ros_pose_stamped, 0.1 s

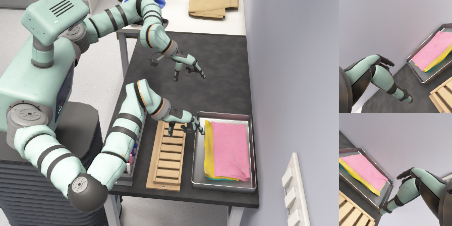R 563 -156 188, 19 0 -98, 98 0 19, 60, tips 13 -10 103, 13 89 104, 6 36 62. L 562 113 188, 19 -1 -98, -98 0 -19, 61, tips 13 11 103, 13 -89 104, 6 -36 62. Base. Camera 580 -878 973, -7 71 -70, 100 9 0
right_pose: {position: {x: 0.5635, y: -0.1561, z: 0.1876}, orientation: {x: 0.702, y: 0.706, z: 0.067, w: 0.066}}
right_gripper: {position: 0.0602}
right_thumb: {thumb_x: 0.0129, thumb_y: -0.0103, thumb_z: 0.1033}
right_index: {index_x: 0.0126, index_y: 0.0888, index_z: 0.1037}
right_middle: {middle_x: 0.0057, middle_y: 0.0363, middle_z: 0.0621}
left_pose: {position: {x: 0.5624, y: 0.1126, z: 0.1876}, orientation: {x: -0.704, y: 0.703, z: -0.070, w: 0.066}}
left_gripper: {position: 0.0609}
left_thumb: {thumb_x: 0.0127, thumb_y: 0.0108, thumb_z: 0.1029}
left_index: {index_x: 0.0129, index_y: -0.0891, index_z: 0.1037}
left_middle: {middle_x: 0.0057, middle_y: -0.0363, middle_z: 0.0618}
base: {forward: 0.0000, left: 0.0000, turn_left: 0.000}

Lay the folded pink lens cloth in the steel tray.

right_pose: {position: {x: 0.5450, y: -0.1550, z: 0.1971}, orientation: {x: 0.703, y: 0.706, z: 0.060, w: 0.060}}
right_gripper: {position: 0.0600}
right_thumb: {thumb_x: 0.0130, thumb_y: -0.0098, thumb_z: 0.1035}
right_index: {index_x: 0.0127, index_y: 0.0883, index_z: 0.1036}
right_middle: {middle_x: 0.0057, middle_y: 0.0356, middle_z: 0.0621}
left_pose: {position: {x: 0.5425, y: 0.1208, z: 0.1961}, orientation: {x: -0.705, y: 0.704, z: -0.066, w: 0.064}}
left_gripper: {position: 0.0605}
left_thumb: {thumb_x: 0.0128, thumb_y: 0.0107, thumb_z: 0.1029}
left_index: {index_x: 0.0130, index_y: -0.0892, index_z: 0.1036}
left_middle: {middle_x: 0.0056, middle_y: -0.0365, middle_z: 0.0620}
base: {forward: 0.0000, left: -0.0001, turn_left: 0.000}
